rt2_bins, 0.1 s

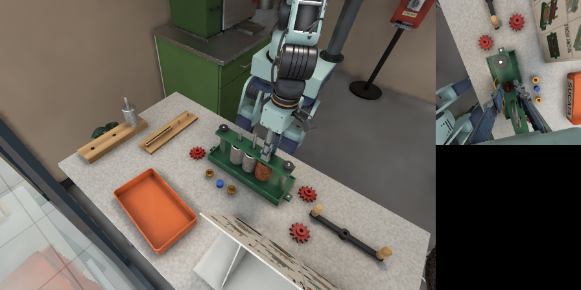R 404 150 156, 1 0 -100, 100 -5 1, 27. Base. Camera 857 280 671, -55 -38 -75, -60 80 2

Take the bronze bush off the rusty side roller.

0 128 128 135 128 128 128 255 128 128 128
